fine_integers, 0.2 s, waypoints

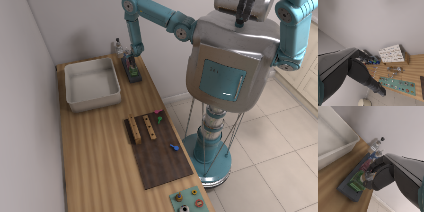R -37 -632 127, 0 0 -100, -65 -76 0, 29, tips 15 25 124, 24 69 126, 6 69 125. L 415 60 867, 19 0 -98, -98 0 -19, 96, tips 15 12 123, 21 -106 124, 4 -106 125. Base. Camera 1007 134 1133, -59 -31 -75, -47 88 0
-3722,-63229,12738,-29412,10956,5,2915,1478,2474,12436,2435,6886,12569,620,6892,12510,41508,6027,86692,-21241,21222,-2000,9600,1520,1196,12310,2119,-10566,12424,410,-10620,12529,0,0,0

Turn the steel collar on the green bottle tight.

-3724,-63301,12740,-27373,15364,-4,1208,1704,4139,11951,2231,6093,12269,620,6288,12211,41524,6009,86687,-21240,21223,-1996,9600,1520,1196,12311,2119,-10566,12424,410,-10620,12529,1,0,0
